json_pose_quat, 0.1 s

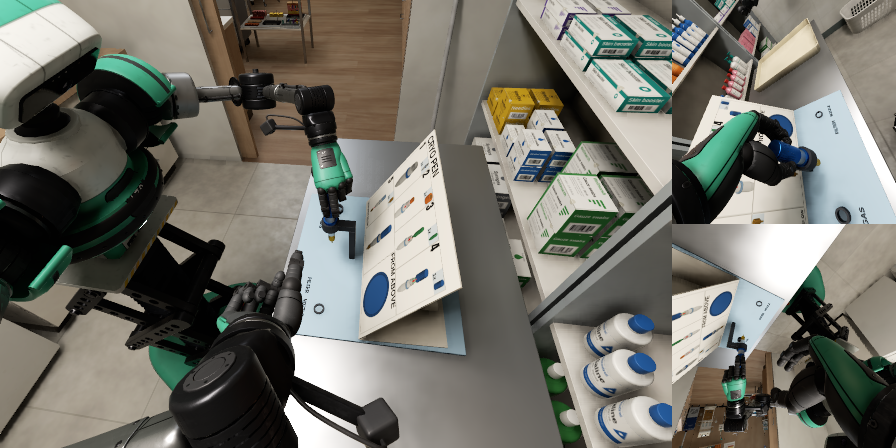R 497 -199 363, 1 99 -16, -41 -15 -90, 34, tips 15 22 124, 24 71 125, 6 71 125, -10 40 66, -22 39 60. L 499 74 198, 8 0 -100, -31 95 -2, 24, tips 14 -26 125, 23 -65 125, 6 -65 126, -10 -43 56, -22 -42 51. Base. Camera 591 -394 704, -11 63 -77, 99 13 -3
{"right": {"position": [0.497, -0.199, 0.363], "rotation": [0.633, -0.745, 0.163, 0.134], "gripper": 0.034, "thumb": [0.015, 0.022, 0.124], "index": [0.024, 0.071, 0.125], "middle": [0.006, 0.071, 0.125], "ring": [-0.010, 0.040, 0.066], "little": [-0.022, 0.039, 0.060]}, "left": {"position": [0.499, 0.074, 0.198], "rotation": [0.040, -0.158, 0.987, -0.004], "gripper": 0.024, "thumb": [0.014, -0.026, 0.125], "index": [0.023, -0.065, 0.125], "middle": [0.006, -0.065, 0.126], "ring": [-0.010, -0.043, 0.056], "little": [-0.022, -0.042, 0.051]}, "base": [0.000, 0.000, 0.000]}

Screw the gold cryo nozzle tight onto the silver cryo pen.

{"right": {"position": [0.497, -0.198, 0.363], "thumb": [0.015, 0.022, 0.125], "middle": [0.006, 0.070, 0.125], "little": [-0.022, 0.040, 0.060]}, "left": {"position": [0.499, 0.075, 0.198], "gripper": 0.028, "thumb": [0.014, -0.024, 0.125], "index": [0.023, -0.069, 0.125], "middle": [0.006, -0.069, 0.126], "little": [-0.021, -0.042, 0.051]}}
